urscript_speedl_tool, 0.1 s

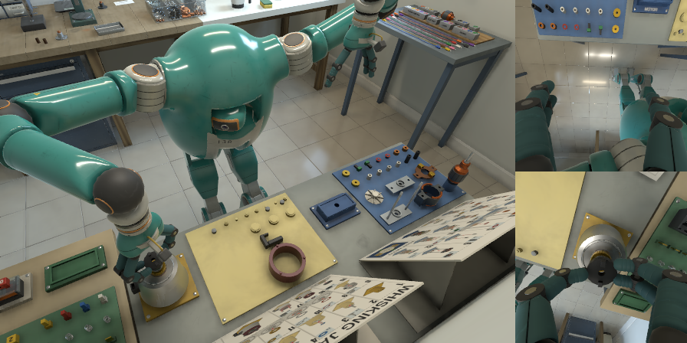R -211 591 299, -1 100 1, -60 0 -80, 31, tips 0 -25 129, 12 23 130, -12 23 130. L 273 435 803, 0 100 0, -89 0 -46, 126, tips 0 75 145, 12 -74 147, -12 -74 147. Base. Camera 709, 1 72 69, 100 -1 0

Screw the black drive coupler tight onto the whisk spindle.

speedl(in_tool([0.000, 0.000, 0.011, 0.00, 0.00, 0.00]), a=5) # right
rq_move(222) # right
set_thumb([0.000, 0.000, 0.000]) # right
set_index([0.000, 0.000, 0.000]) # right
set_middle([0.000, 0.000, 0.000]) # right
speedl(in_tool([0.000, 0.000, 0.000, 0.00, 0.00, 0.00]), a=5) # left
rq_move(0) # left
set_thumb([0.000, 0.000, 0.000]) # left
set_index([0.000, 0.000, 0.000]) # left
set_middle([0.000, 0.000, 0.000]) # left
set_base([0.000, 0.000, 0.00])
